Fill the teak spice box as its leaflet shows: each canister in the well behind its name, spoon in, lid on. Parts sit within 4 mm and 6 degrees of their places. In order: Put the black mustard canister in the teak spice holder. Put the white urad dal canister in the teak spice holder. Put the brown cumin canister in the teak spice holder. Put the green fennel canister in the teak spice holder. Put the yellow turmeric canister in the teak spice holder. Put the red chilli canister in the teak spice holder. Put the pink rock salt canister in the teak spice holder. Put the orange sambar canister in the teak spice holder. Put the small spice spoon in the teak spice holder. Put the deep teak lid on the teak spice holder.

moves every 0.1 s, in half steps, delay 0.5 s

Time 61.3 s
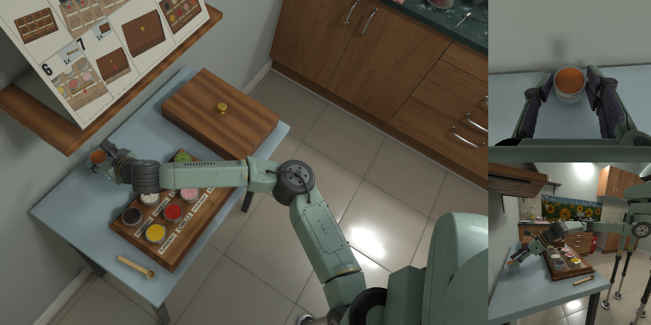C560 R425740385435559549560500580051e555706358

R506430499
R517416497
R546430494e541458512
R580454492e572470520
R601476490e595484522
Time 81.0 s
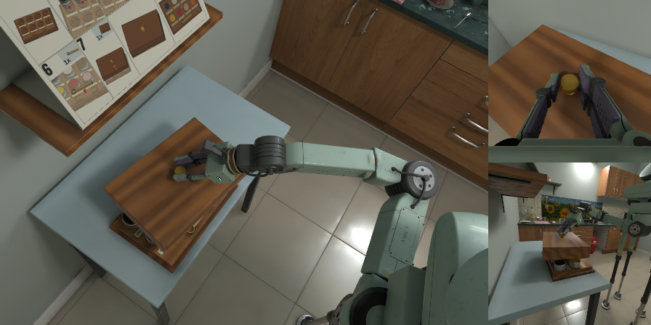C560 R485710363420560507509500600029e623687354

hold
hold
R502498501
R502502501499502502500
R502506501499504502500
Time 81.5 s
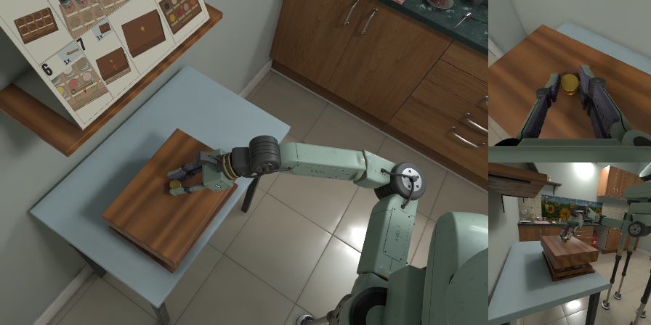C560 R483714357420560494493500600029e621695357

R501508498500504500500
R501508498500504500500
R501508498
R502508501500502500500
R502508501
R501508498
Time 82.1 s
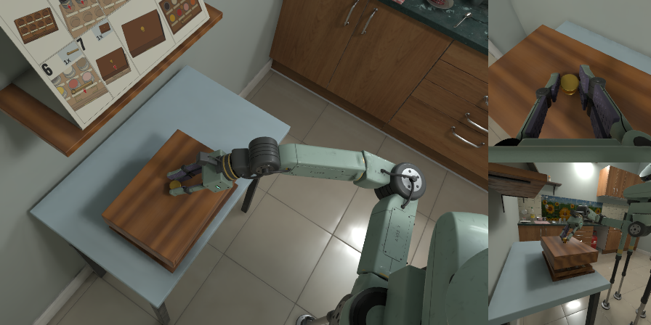C560 R483716357420559495494501600029e621695357

R501508498
R502508501
R502508501
R503508500
R503506500
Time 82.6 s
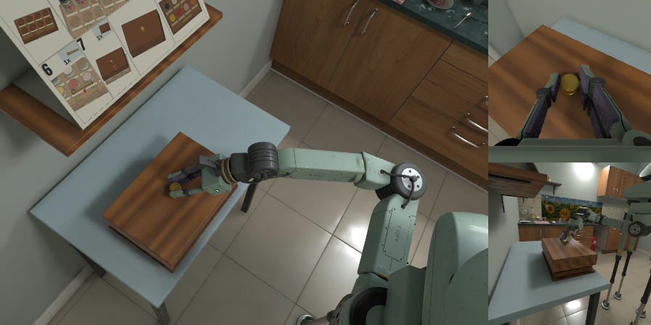C560 R482719357420560497497501600029e621695357

R502506501
R500508500
R501508498
R501508498
R503508500
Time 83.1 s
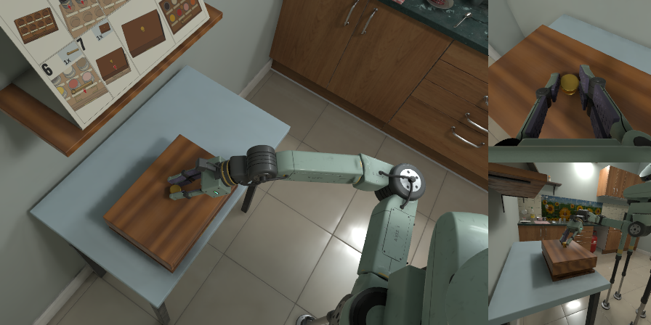C560 R483722357420560497497501600029e621697357

R503508500
R503508500
R500504500
hold
hold
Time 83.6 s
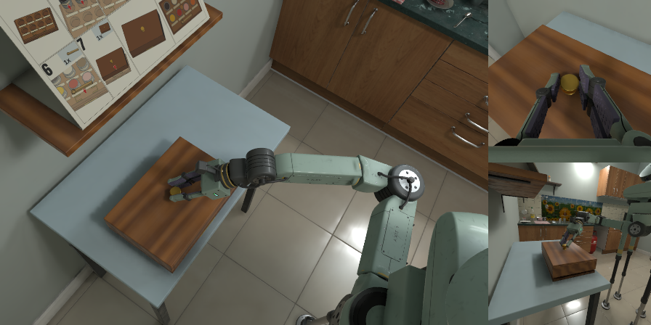C560 R482725357420560497497501600029e621698357

R500498500
hold
hold
hold
hold
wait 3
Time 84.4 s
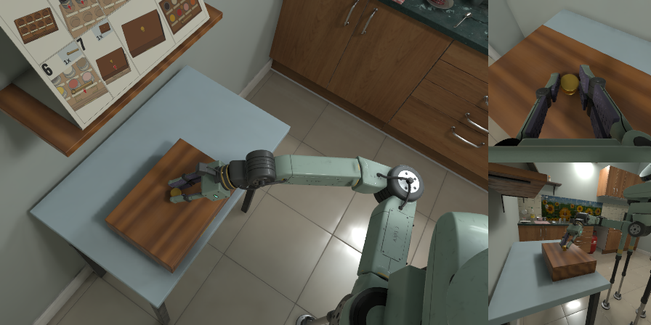C560 R483727357420560497497501600029e622699357

R500500500500500500513
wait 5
R503498500
R506486499
R513470499500500500505
R529452501
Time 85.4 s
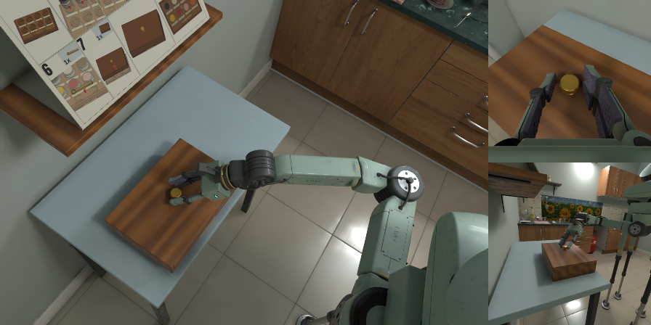C560 R482727357420560497497501600042e622699357

R546438501500500500516
R563438501
R572444503500500500519
R575448503
R570450502498498499514
R560458502
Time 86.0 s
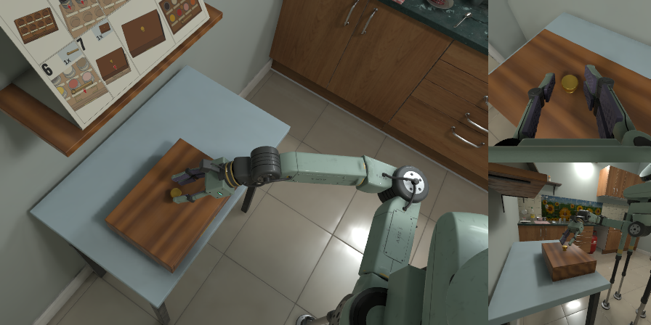C560 R486721357420560497497501600047e625697355

R548468503500500500506
R532478501
R520486500
R510494500
hold
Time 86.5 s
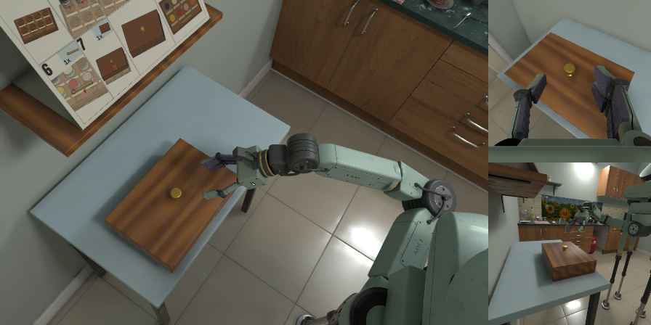C560 R505706357420560497497501600074e639696347

hold
hold
hold
hold
hold
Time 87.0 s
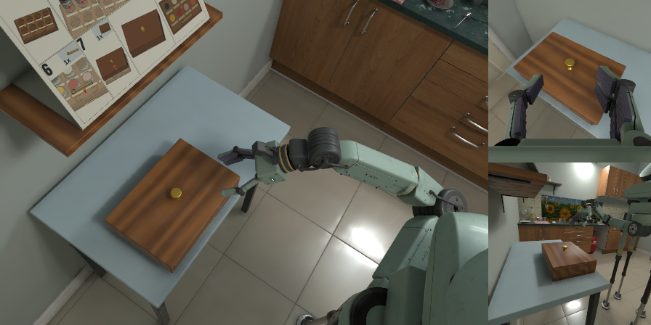C560 R513700358420560498497500600080e644696343

hold
hold
hold
hold
hold
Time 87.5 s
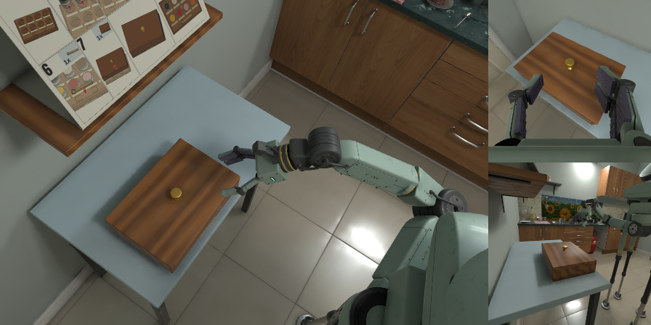C560 R513700358420560497497501600080e644696343

hold
hold
hold
hold
hold
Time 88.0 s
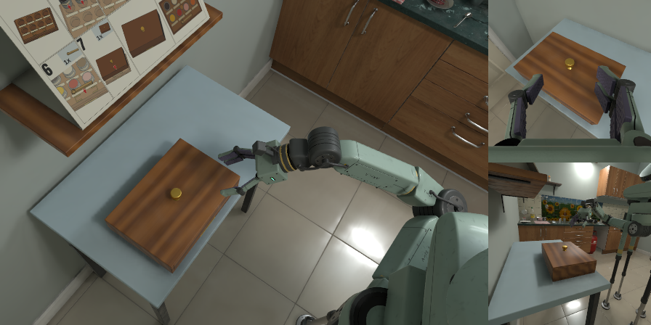C560 R513700358420560497497501600080e644696343

done
